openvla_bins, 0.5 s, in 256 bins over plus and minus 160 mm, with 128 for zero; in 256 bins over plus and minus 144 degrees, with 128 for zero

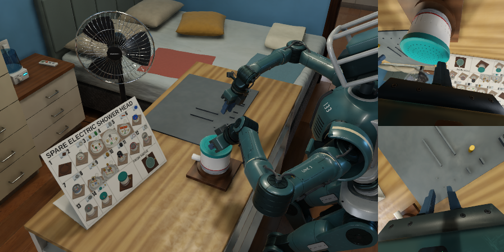R 166 -71 1534, -30 64 70, 77 -27 58, 29. L 85 72 1265, -45 32 83, -72 42 -55, 0. Base. Camera 1802, 0 -79 -61

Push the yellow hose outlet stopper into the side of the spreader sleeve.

134 100 207 120 143 128 68 130 131 133 128 129 128 0 128 128 128
